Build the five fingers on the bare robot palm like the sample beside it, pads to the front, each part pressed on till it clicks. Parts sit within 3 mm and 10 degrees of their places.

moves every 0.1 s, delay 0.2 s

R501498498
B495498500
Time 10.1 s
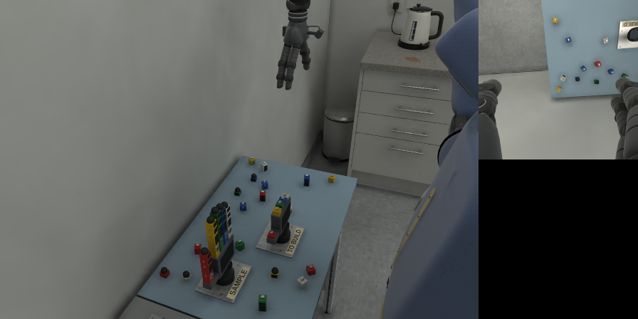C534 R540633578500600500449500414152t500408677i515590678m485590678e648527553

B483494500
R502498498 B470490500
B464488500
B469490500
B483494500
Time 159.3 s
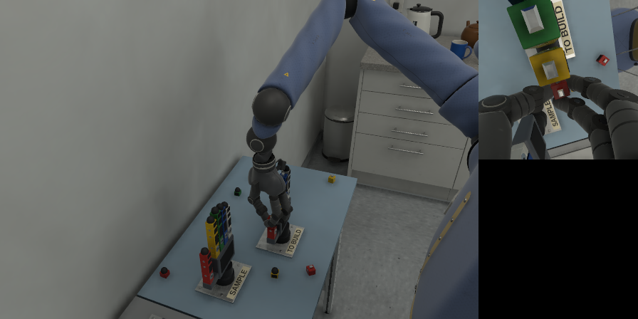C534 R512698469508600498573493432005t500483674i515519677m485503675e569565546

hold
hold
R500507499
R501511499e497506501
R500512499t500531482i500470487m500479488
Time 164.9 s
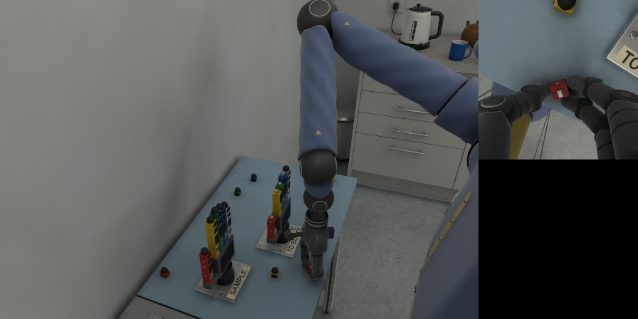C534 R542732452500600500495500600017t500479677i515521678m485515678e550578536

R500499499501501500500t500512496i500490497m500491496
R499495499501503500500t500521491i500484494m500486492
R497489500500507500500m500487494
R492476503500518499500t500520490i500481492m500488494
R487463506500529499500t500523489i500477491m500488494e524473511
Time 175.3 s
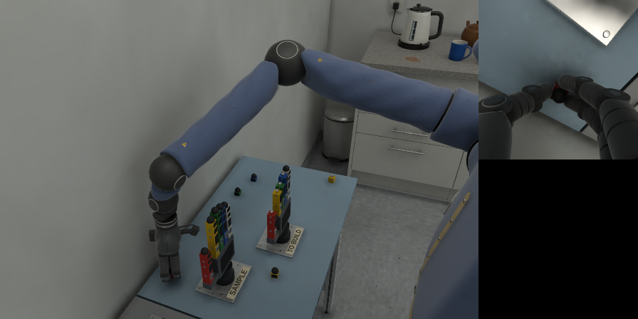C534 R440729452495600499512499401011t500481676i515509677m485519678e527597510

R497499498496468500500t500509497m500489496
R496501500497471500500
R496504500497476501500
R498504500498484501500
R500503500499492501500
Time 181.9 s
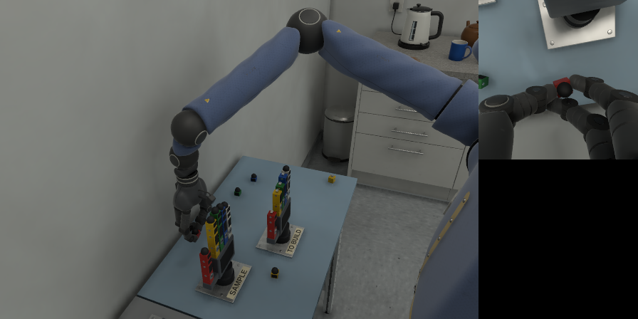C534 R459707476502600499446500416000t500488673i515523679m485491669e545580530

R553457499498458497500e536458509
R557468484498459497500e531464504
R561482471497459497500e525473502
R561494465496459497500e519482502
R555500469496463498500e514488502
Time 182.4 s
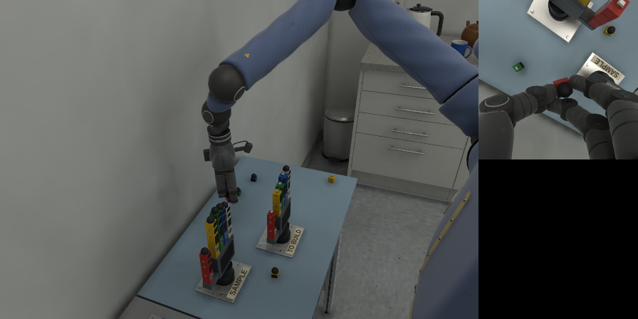C534 R485684483506600498519497402000t500488673i515523679m485491669e567555538

R546503477497469498500
R530504487498479498500
R515504494498489498500
R505502498499496499500
hold
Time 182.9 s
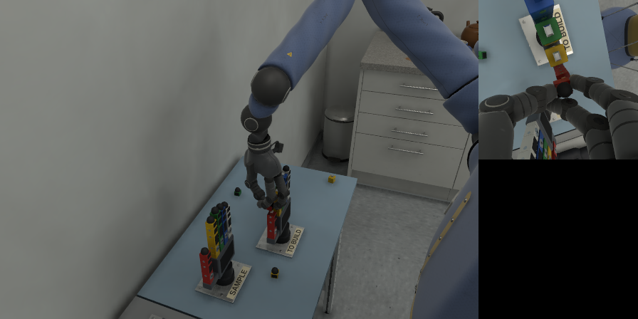C534 R510684470509600497571491430000t500488673i515523679m485491669e575548539

R501499498500500499500
Ri500463482
hold
R500499499500499499500
R498500499498498493500
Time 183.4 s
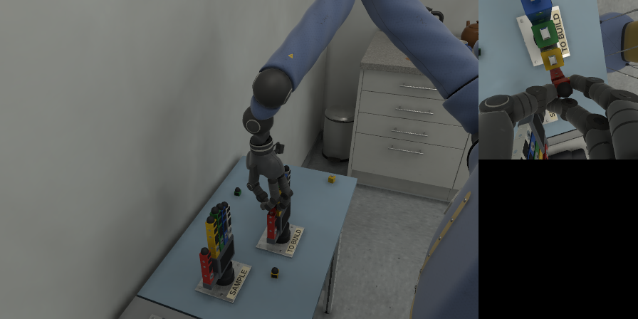C534 R512685469511599496573490433000t500488673i515523679m485491669e575549540

R495501499497497488500
R495502498497497491500
R499502498
R502503499
R502504499501500500500
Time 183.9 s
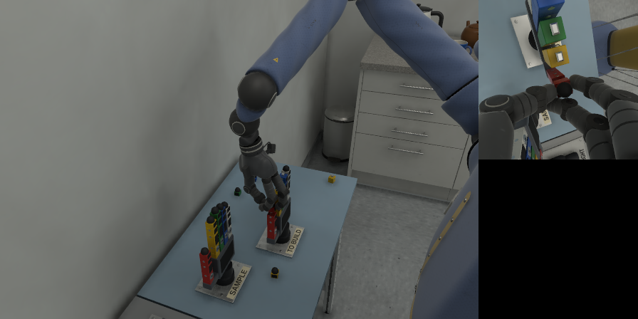C534 R511685469522597493574479436000t500488673i515523679m485491669e570551537

R501505498
R500506498
hold
hold
hold
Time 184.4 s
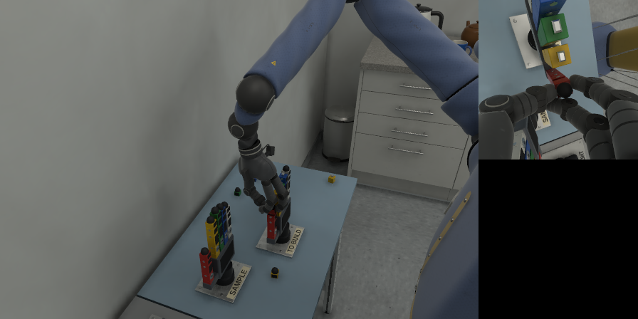C534 R510687469523597493574478437000t500488673i515523679m485491669e569552537

R501508499
R501512499e496507502
R501512499i500465484m500492496e495507501
R501510499e496506502
hold
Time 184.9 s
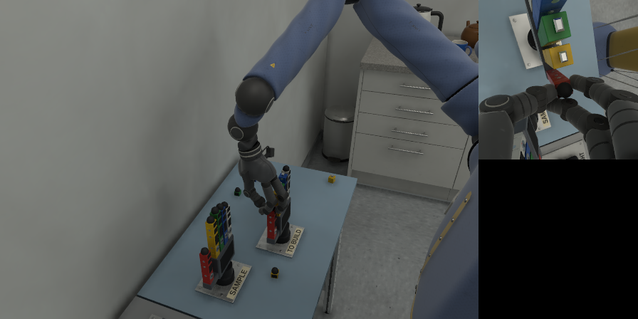C534 R510689469523597493574478437000t500489673i515524679m485491668e568553537

hold
hold
R502504498
R502499498
R502497498
R501495498
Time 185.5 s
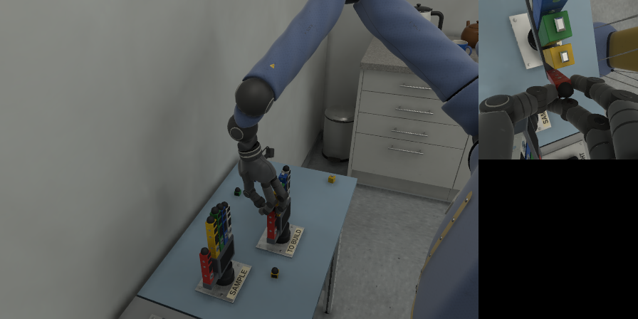C534 R510689469523597493574478437000t500489672i515524679m485491669e568553536

R501495498
Ri500464484
hold
hold
R500498497t500515493i500481494m500496498
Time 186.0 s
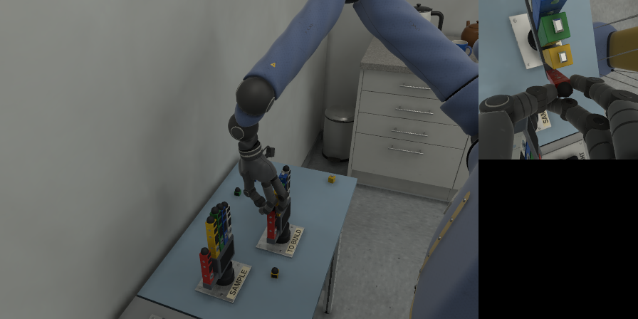C534 R511688469523597493574478437000t500488673i515524679m485491669e569552537

R500499496t500501500i500500499m500499500
Rt500499500i500502500m500502500
R500500497t500498499i500503499m500503500
Rt500497499i500503499m500505500
R500499498t500491501i500506499m500517504
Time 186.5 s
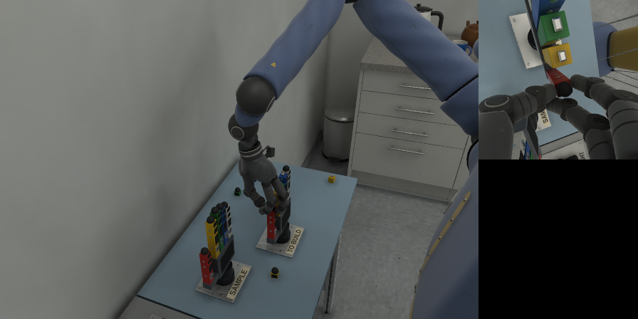C534 R511688469523597493574478437000t500487674i515526680m485491669e568552537

R500495499t500484503i500510499m500527507
R501489499t500483504i500506500m500528509
R501476500500501500500i500501500m500527507
R500464504501502500500t500495501i500496500m500518504e517481498
R498458516502506501500e525477501
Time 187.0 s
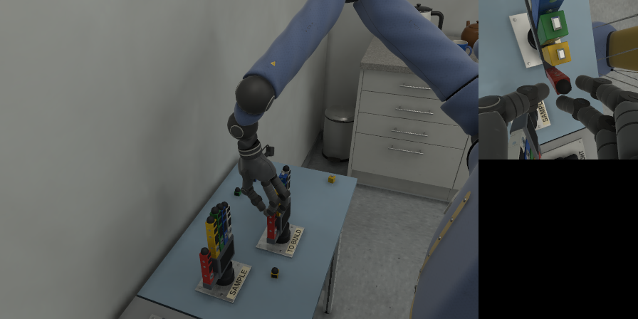C534 R510687469523597493574478437022t500476675i515533679m485508673e569551536

R497460529503512501500e529480507
R496471545504518502500
R494485556506521502500
R494499561506523502500
R493508561506524503500e519512524
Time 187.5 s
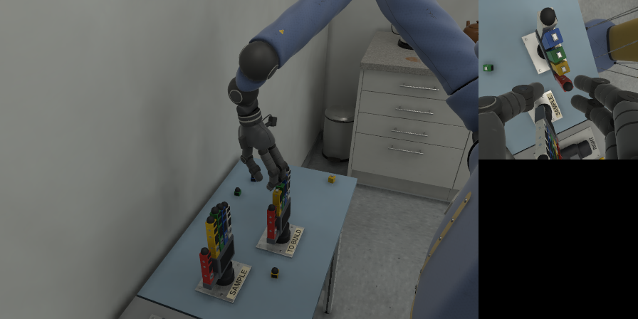C534 R509668481519598493563482424039t500469676i515531679m485530678e583542540

R494523561506524503500e514519526
R494535561506524503500e509528528
R493546561505524504500e506535531
R493550562505524504500e505538530
R494551562505524504500e506539529
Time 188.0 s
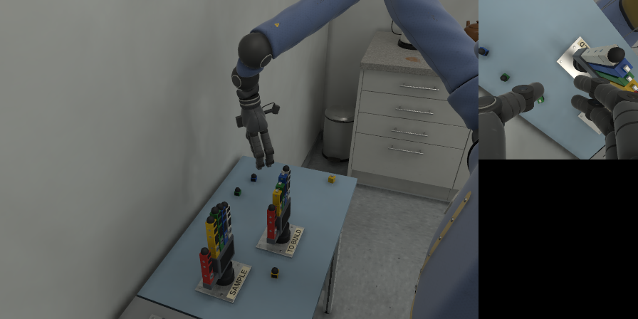C534 R506676515513599495525492403039t500469676i515531679m485530678e593550553

R494552561505524504500e506541528
R494551561504524505500e506542526
R494551560504524505500e506542524
R495547555503522505500e505539520
R495542546503518504500e502536516
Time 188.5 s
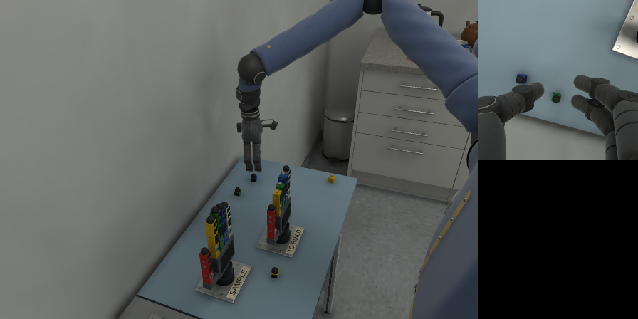C534 R503703549506600497481499402039t500469676i515531679m485530678e597570568

R497528530502512503500e503530513
R498515514502506502500e502522509
R499504504
R500501499
hold
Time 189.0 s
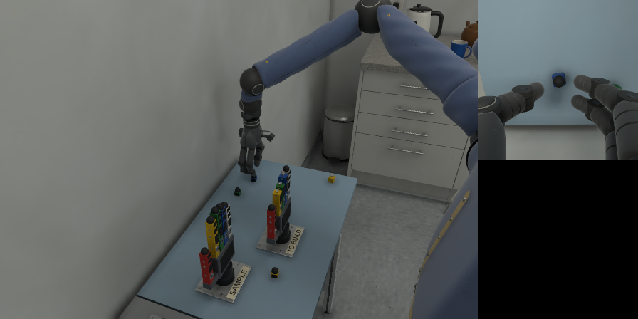C534 R502722570501600500454500411039t500469676i515531679m485530678e599585575

R500499499
R500500499t500503500i500495499m500496500
R500506499500500501500t500504500i500494499e501516506
R500513499m500496500e502529510
R501519499t500504500i500495500m500496500e501533510
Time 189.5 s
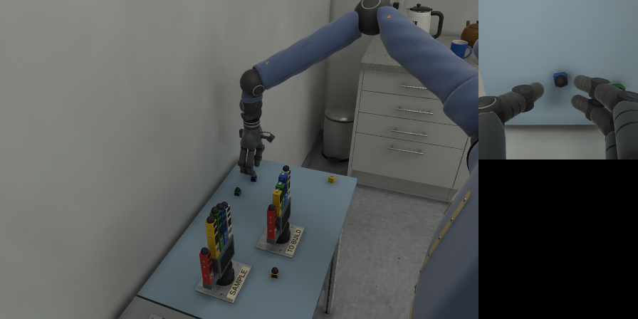C534 R502722570501600500454501411039t500469676i515531679m485530678e599586576

R500520499t500504500i500496500m500496500e500531508
R500514499t500504500i500496500m500496500e499522505
R500508498t500504500i500496500m500496500
Rt500504500i500496500m500496500
Rt500504500i500496500m500496500
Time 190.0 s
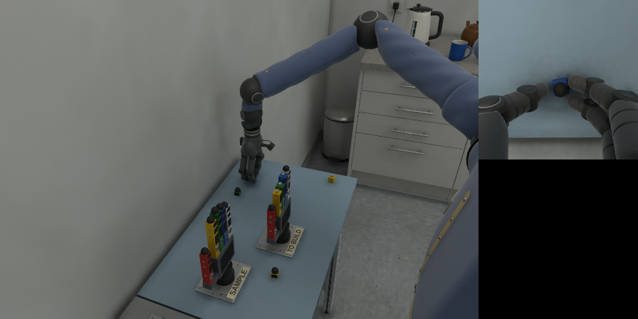C534 R501732570500600500454500411025t500475676i515522678m485523678e600599580

R500500499t500504500i500496500m500496500
Rt500499500i500501500m500496500
Rm500496500
Rm500496500
Rm500496500
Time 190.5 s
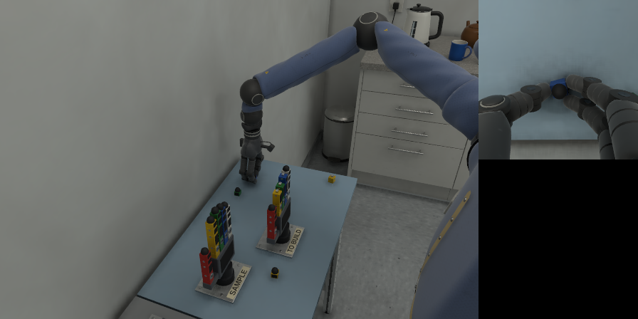C534 R501732570500600500454500411017t500479676i515520678m485518678e600600580

Rm500496501
Rm500496501
Rm500495500
R501500500500501500500m500494500
Rm500499499
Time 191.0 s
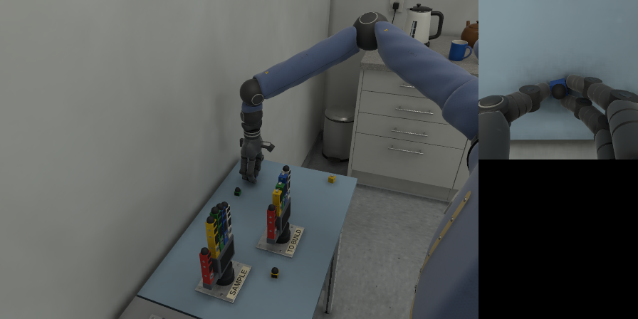C534 R501732570500600500454500411017t500478676i515520678m485513678e600600580

R501496499t500513495i500490496m500490495
R501490498t500527488i500479492m500480490
R500475497500499500500t500535480i500471487m500473485
R502461493500497500500t500530484i500472488m500481490e503475495
R505452481500492499500t500524488i500473489m500490495e504465492
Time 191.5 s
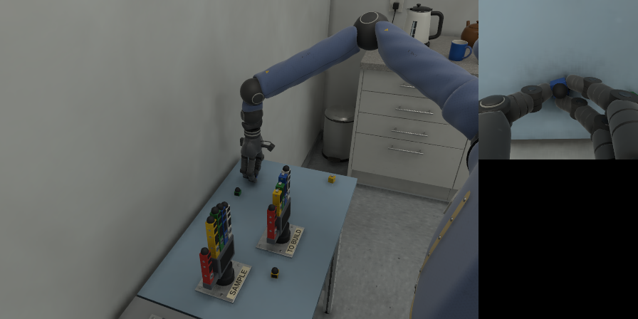C534 R501731570500600500453500412007t500483675i515519677m485504675e601599580

R508448467500485498500t500518492i500468486m500505504e502465490
R512447453499478497500i500467485m500507505e501467489
R515447443499473496500t500521489i500464483m500505504e500465487
R517448438498470496500t500523487i500464482m500493496e498464484
R517448436497469496500t500527484i500462481m500492495e497464482
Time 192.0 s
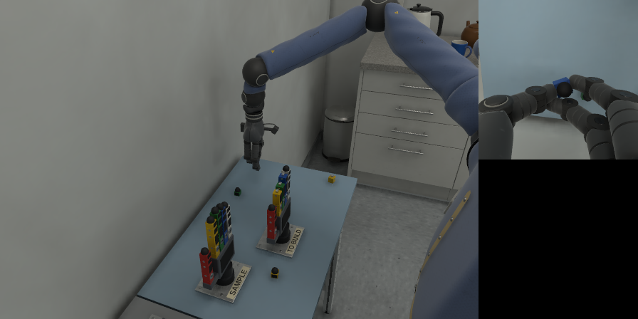C534 R504707558501600500473500404000t500488673i515523679m485492669e604582576

R517447436497470496500t500528484i500464483m500490495e496465480
R517447436497470496500m500491495e495465479
R517449435496469496500e494466477
R517453436496470496500e493468476
R516465438496471496500e490475478
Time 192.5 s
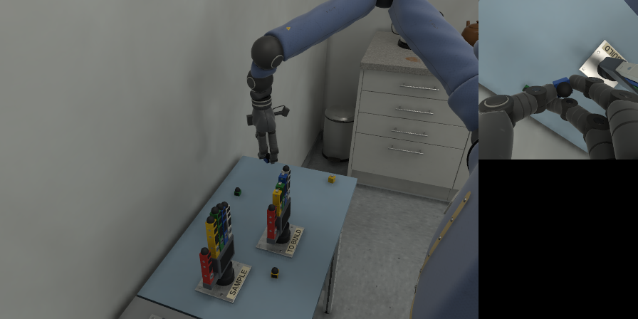C534 R513680525506600499527497404000t500488673i515523679m485491669e604561566

R515478443495473496500e487483481
R511495456496479497500e486494489
R507507470497486498500e487502495
R504510484498493499500
R502507493
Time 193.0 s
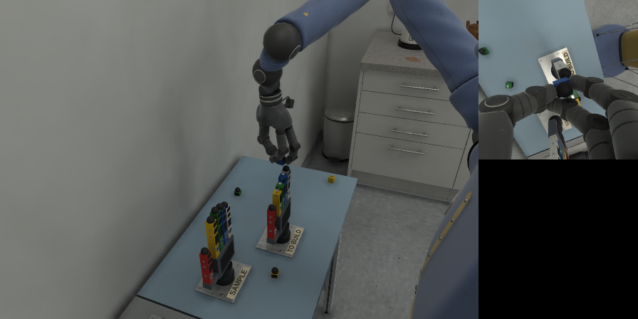C534 R520665496512599497569490428000t500488673i515523679m485491669e599549555

R501503497
R501501498499500500500
hold
hold
hold
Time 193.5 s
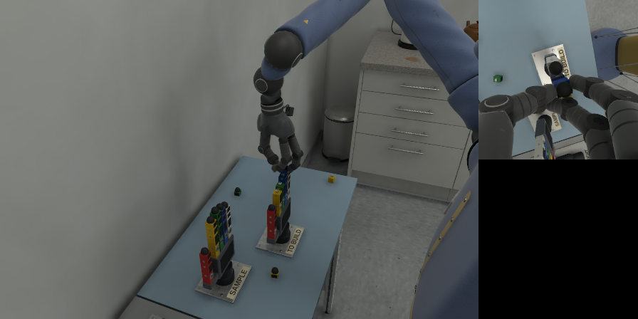C534 R521668492513599496573488433000t500488673i515523679m485491669e596550555

R498500499499500495500
R497501499498500491500e483493485
R497501498499500493500e488488483
R499500498e497490489
R502502499e500498497
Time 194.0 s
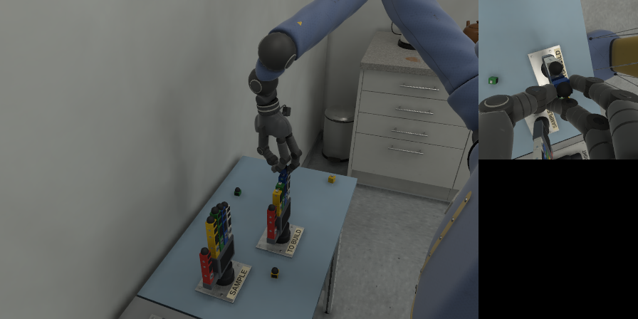C534 R520669492519598494572482433000t500488673i515523679m485491669e593549553

R502504500
R501505499
R500505498
Ri500463482
hold
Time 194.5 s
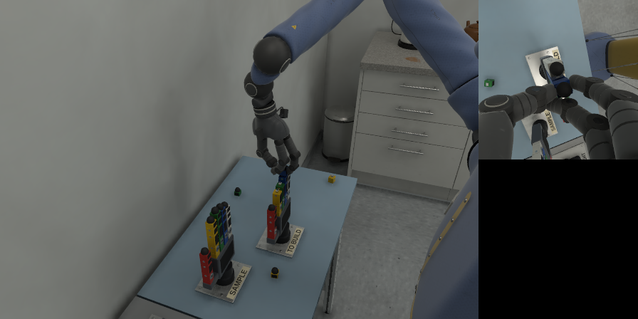C534 R520670492521598494572480433000t500488673i515523679m485491669e592547550

hold
R501507499
R501512499
R501512499
R501509499i500465485
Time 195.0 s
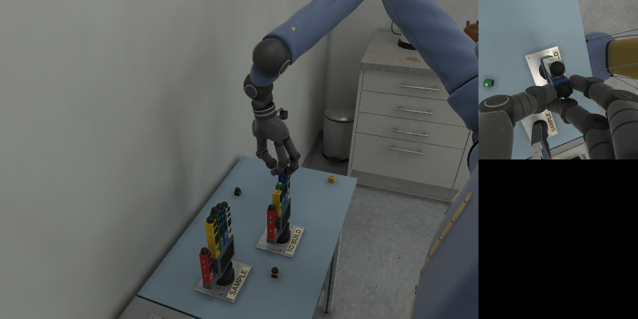C534 R520672492522597494572480433000t500488673i515523679m485491669e591548550

hold
hold
R501504499
R501499499
R501497498
R501495498
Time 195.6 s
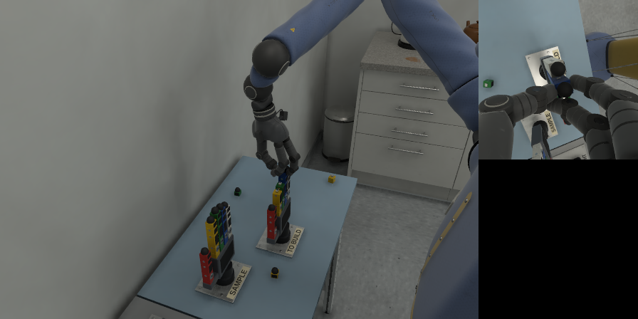C534 R520672492522597494572480433000t500488673i515524679m485491669e590548550

hold
Rt500525487i500467486m500493497
Rt500528484i500464484m500490495
hold
Rt500525486i500469487m500491495
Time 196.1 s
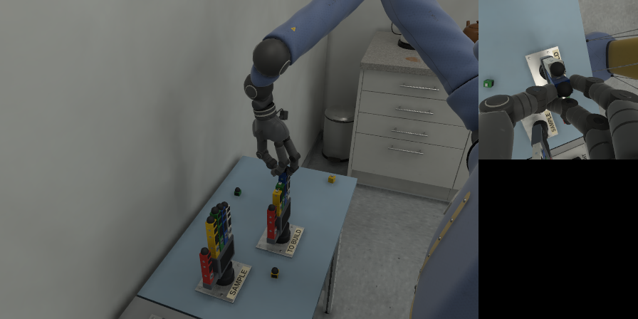C534 R520672492521598494572480433000t500488673i515524679m485491669e591548550

R500498498t500511495i500487496m500497498
R499500497t500499500i500501500m500501500
Rt500498500i500502500m500502500
R500500497t500497500i500503500m500504501
Rt500496500i500503499m500505501
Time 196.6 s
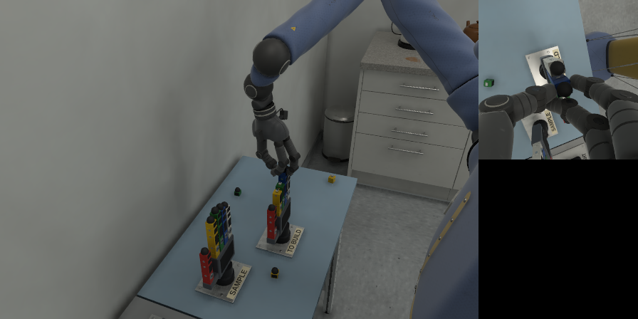C534 R520671492521598494572480433000t500487674i515525680m485491670e591548550

Rt500488501i500508498m500523505
R501496498t500483503i500509499m500528507
R501491498t500484503i500505499m500527508
R499482499t500491502i500499500m500525505e505490495
R497474500501501500500m500516503e507485493
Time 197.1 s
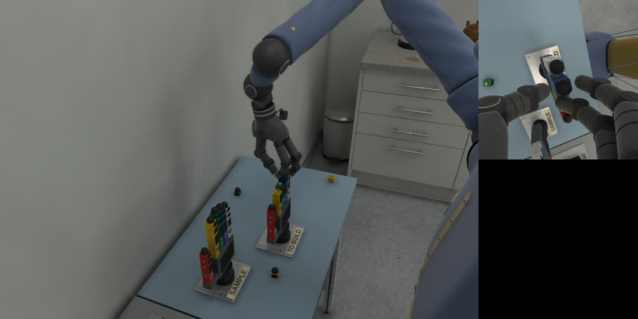C534 R520671491521598494572480433026t500474675i515534679m485512674e591548550

R487475505502504502500e503489493
R474484511502506503500m500503501e497496494
R460500518503509505500m500501500e487506496
R449514522504512507500e478515499
R443530525504513508500e472525502
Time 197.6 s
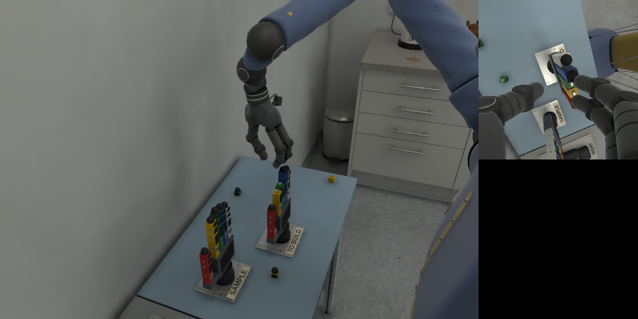C534 R512661495518598495568484428040t500468676i515531678m485530678e592542547

R442542526504513508500e469533505
R448548524504512508500e470537506
R455550521503511508500e473537507
R469551513502508507500e478536508
R483551507502505505500
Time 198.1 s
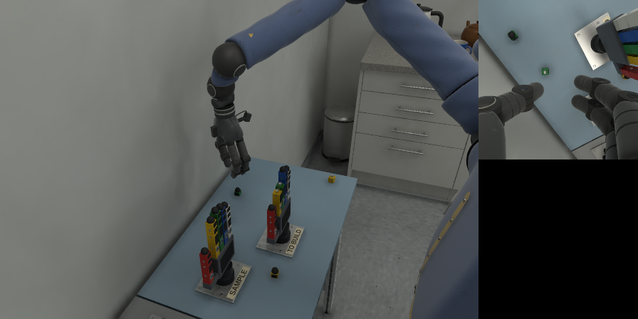C534 R483681509506600498551496414040t500468676i515531678m485531678e578555547

R494551502
R499551500
R501548498e487531507
R501543498e488527504
R501530498e492520503
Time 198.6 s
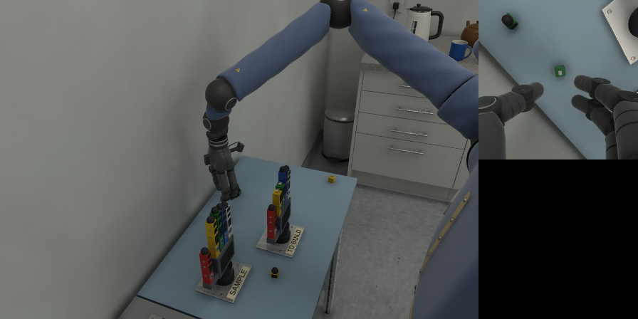C534 R476708513501600500545499411040t500468676i515531678m485531678e568572550

R501517499
R501505499
R501501498
hold
hold
